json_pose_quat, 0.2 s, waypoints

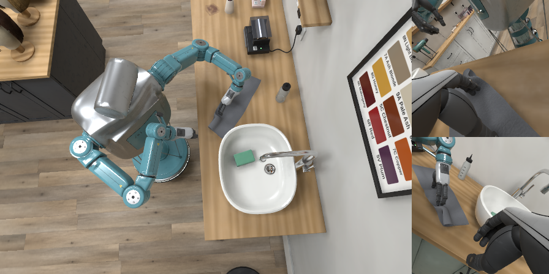R 312 116 1046, -7 12 -99, 76 65 2, 25, tips 15 26 124, 21 66 125, 4 67 125. L 316 415 897, 1 -5 -100, -8 100 -5, 96, tips 15 12 123, 21 -106 124, 4 -106 125. Camera 671 -85 2260, -22 20 -95, 75 66 -4
{"right": {"position": [0.312, 0.116, 1.046], "rotation": [0.057, -0.417, -0.906, -0.039], "gripper": 0.025, "thumb": [0.015, 0.026, 0.124], "index": [0.021, 0.066, 0.125], "middle": [0.004, 0.067, 0.125]}, "left": {"position": [0.316, 0.415, 0.897], "rotation": [0.003, -0.039, 0.999, -0.025], "gripper": 0.096, "thumb": [0.015, 0.012, 0.123], "index": [0.021, -0.106, 0.124], "middle": [0.004, -0.106, 0.125]}}

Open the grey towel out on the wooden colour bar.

{"right": {"position": [0.313, 0.116, 1.047], "rotation": [0.058, -0.417, -0.906, -0.040], "index": [0.021, 0.067, 0.125]}, "left": {"position": [0.316, 0.413, 0.895], "rotation": [0.003, -0.039, 0.999, -0.028], "thumb": [0.016, 0.008, 0.124]}}
